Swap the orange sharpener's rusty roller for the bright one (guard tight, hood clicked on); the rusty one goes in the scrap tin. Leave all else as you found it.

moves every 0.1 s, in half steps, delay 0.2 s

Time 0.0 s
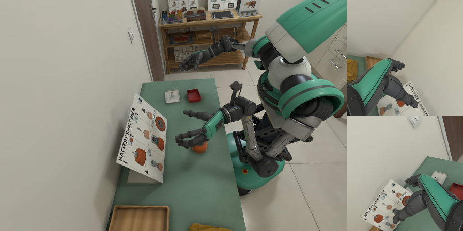C550 R508625431435529429436531571096t515488623i521606624m504606625r487607622l472604602e577643518 L498612327404518523524504597096t515512623i521394624m504394625r487393622l472396602e582681320

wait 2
Li501500500r500511501l500502501
Li502500500m501500500r500542494l502524507
Li502500500m502500500r502563467l506554496
Lr503550448l507560468
Ll505537455
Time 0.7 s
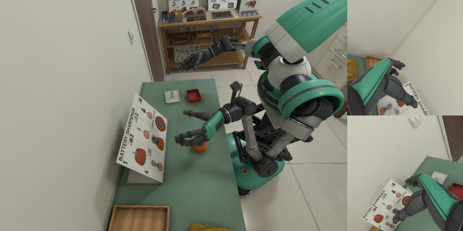C550 R508625431436529429436531571096t515488623i521606624m504606625r487607622l472604602e577643518 L498612327404518523524504597096t515512623i523395624m505394625r487424620l473412608e582681320

Ll501510465
Ll500500486
Lr500499495l500499495
Ll500499497
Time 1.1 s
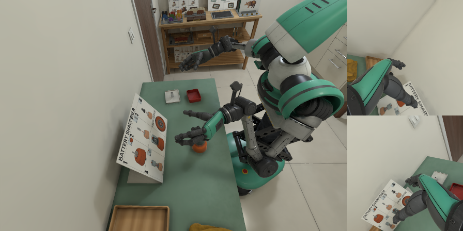C550 R508625431436529429436531571096t515488623i521606624m504606625r487607622l472604602e577643518 L498612327404518523524504597096t515512623i523394624m506394625r490461571l478462564e582681320

Ri501500500r500489501l500498501 Lr500500498l501500498
Ri502500500m501500500r500458494l502476507 Lr500500499
Ri502500500m502500500r502437467l506446496
Rm502500500r503450448l507440468
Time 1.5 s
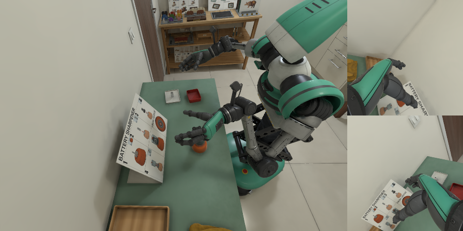C550 R508625431436529429436531571096t515488623i522605624m504606625r487599622l472602603e577643518 L498612327404518523524504597096t515512623i523394624m506394625r490460567l479461560e582681320

Rl505463455
Rl501490465
Rl500500486
Rr500501495l500501494
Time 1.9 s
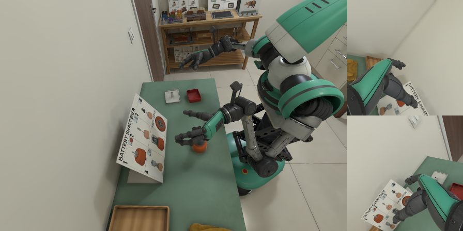C550 R508625431436529429436531571096t515488623i523606624m506606625r490539572l479538570e577643518 L498612327404518523524504597096t515512623i523394624m506394625r490460566l479461560e582681320

R500494500 L500494500e498500511
R503484501e503488498 L503484501e494496531
R503472501e506474498 L504470499e496488544
R503462501e512462499 L506460501501500502500e499474549
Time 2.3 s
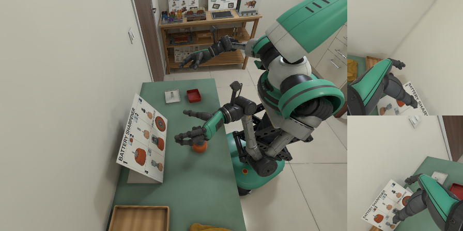C550 R508625431436529429436531571096t515488623i523606624m506606625r490540567l479539560e577642518 L498611327404518523524503597096t515512623i523394624m506394625r490460566l479461560e582681321

R503450501499500503500e511454498 L503450501e499464549
R503444501e509452496 L503444501e494456549
R502448499e507452496 L500448500e497454543
R500456500e508454497 L498456501e505458533
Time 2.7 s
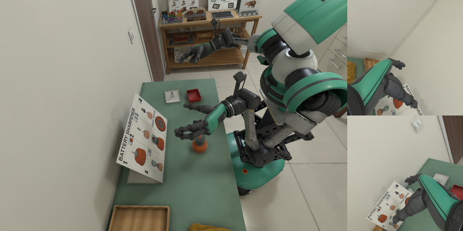C550 R508615431435528429436530571096t515488623i523606624m506606625r490540566l479539560e579635518 L499601327404517523524503597096t515512623i523394624m506394625r490460566l479461560e580676331

R500460500e509456499 L500460500e509460528
R500458500e509456499 L500458500e508458526
R500458500e508454497 L500458500e508456526
R500458500e508454497 L500458500e508456526
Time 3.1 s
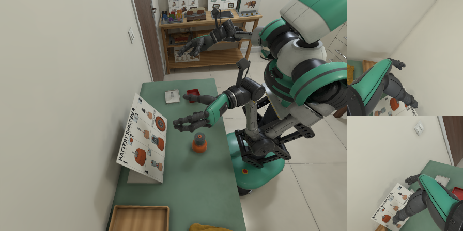C550 R508605431435529429436530571096t515488623i523606624m506606625r490540566l479539560e581625517 L499591327404517523524503597096t515512623i523394624m506394625r490460566l479461560e580666339

R500458500e508454497 L500458500e508456526
R500456500e506454498 L498456501e504454528
R498458501e506456498 L498458501e505456526
R498460501e506456498 L500458500e505456526
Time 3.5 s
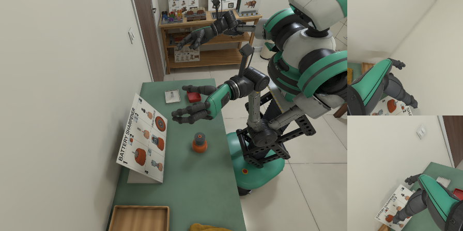C550 R508596431435529429436530571096t515488623i523606624m506606625r490540566l479539560e583615516 L499582327404517523524503597096t515512623i523394624m506394625r490460566l479461560e582656344

R500460500501500497500e506458498 L500460500e506456527
R500460500e505458497 L500460500e506456530
R500460500e506458498 L497460499e505454533
R500464500e507458500 L497464499e507456536
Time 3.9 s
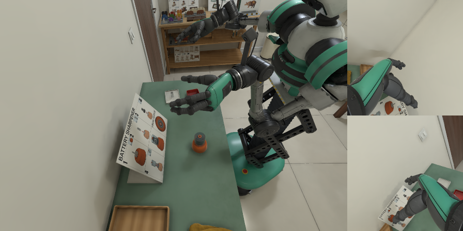C550 R508587431436529429436531571096t515488623i523606624m506606625r490540566l479539560e584606516 L499573328404517523524503597096t515512623i523394624m506394625r490460566l479461560e582647350

R498474501e508464502 L500474500e512462535
R498488501e506480501 L500486500e509476535
L500496500e502490525
Le498498511
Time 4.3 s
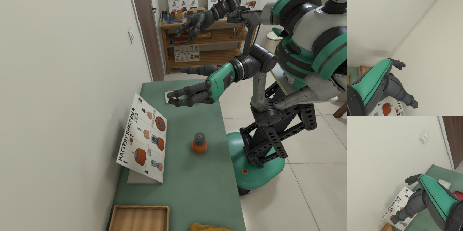C550 R508581431436530429436531571096t515488623i523606624m506606625r490540566l479539560e585597516 L499567327404517523524503597096t515512623i523394624m506394625r490460566l479461560e584637357

hold
hold
hold
B501503503
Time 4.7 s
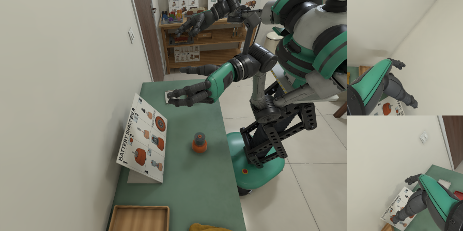C550 R508581431436530429436531571096t515488623i523606624m506606625r490540566l479539560e586597516 L498567327404517523524503597096t515512623i523394624m506394625r490460566l479461560e584636360

B502511514
B505523530
L498504487500500500500 B507536546
L496506479 B509546558
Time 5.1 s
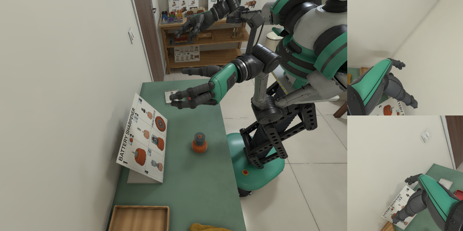C550 R507581427438529427434531569096t515488623i523606624m506606625r490540566l479539560e583597513 L500566323404517520521504598096t515512623i523394624m506394625r490460566l479461560e585636357

B509552566
B509554569
B509553568
B508548562
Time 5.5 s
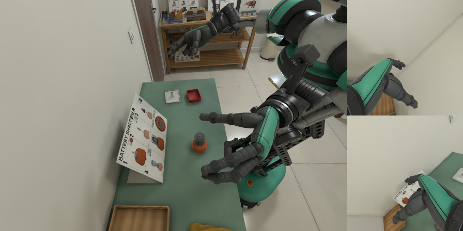C550 R501581381452530418423531556096t515488623i523606624m506606625r490540566l479539560e564597485 L513567277402518503503503600096t515512623i523394624m506394625r490460566l479461560e590636332

B507540551
B506528537
B504515520
hold
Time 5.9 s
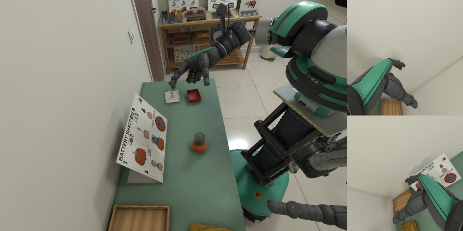C550 R506581339466530411415530543096t515488623i523606624m506606625r490540566l479539560e548597450 L535567239402517486487503599096t515512623i523394624m506394625r490460566l479461560e602636304

hold
hold
hold
hold
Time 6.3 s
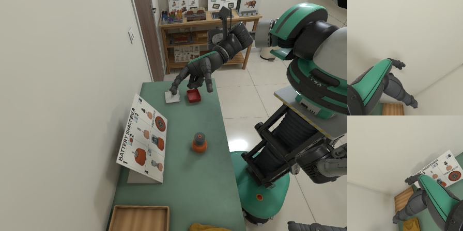C550 R506581336468529410414531541096t515488623i523606624m506606625r490540566l479539560e545597443 L537567237403517484485504599096t515512623i523394624m506394625r490460566l479461560e604636299

hold
hold
hold
hold
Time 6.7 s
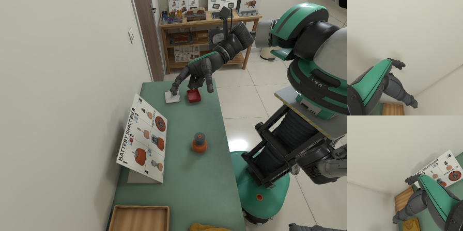C550 R506581335468530410414530541096t515488623i523606624m506606625r490540566l479539560e545597443 L538567235403517484484503599096t515512623i523394624m506394625r490460566l479461560e604636299

hold
hold
R503504493498498497500
R508512490491496489500
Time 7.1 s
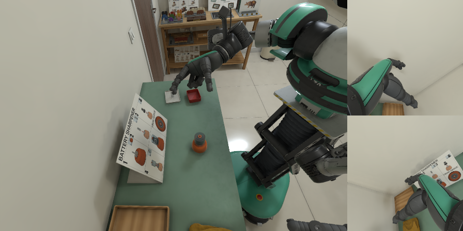C550 R506580336468530410414531541096t515488623i523606624m506606625r490540566l479539560e545597444 L537567236403517484484504599096t515512623i523394624m506394625r490460566l479461560e604636299

R516522484484494479500
R523534477477492470500e506516506
R532542469467490457500e509516511
R542548465458488444500e515526512
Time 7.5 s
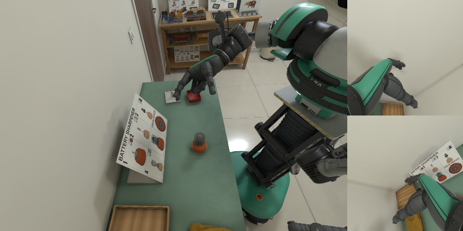C550 R509584333474525407417543535096t515488623i523606624m506606625r490540566l479539560e546599444 L537567236403517484484504599096t515512623i523394624m506394625r490460566l479461560e604636299

R550550464452490431500e518534512
R557548467447492417500e522536514
R562546471442496402500e527540516
R563538475440500389500e531538521
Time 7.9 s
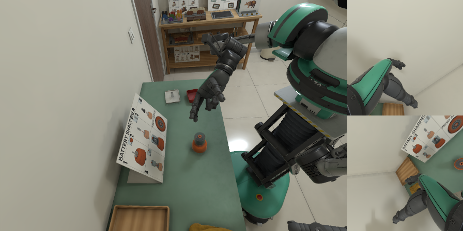C550 R519593325486502401444582510096t515488623i523606624m506606625r490540566l479539560e549604446 L537567236403517484484504599096t515512623i523394624m506394625r490460566l479461560e604636299

R558532483438504375500e533538521
R547524491438510364500e538538525
R533520499437514352500e543538524
R517516511439518344500e547534527
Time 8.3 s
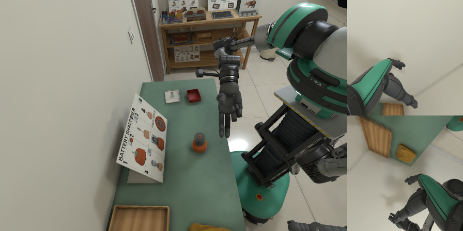C550 R531600320472474408523592468096t515488623i523606624m506606625r490540566l479539560e555612449 L537567236403517484484504599096t515512623i523394624m506394625r490460566l479461560e604636299

R498524523440520338500e549532530
R481530532440524338500e550530529
R465544541440528338500e554526527
R454558550440532338500e554522527
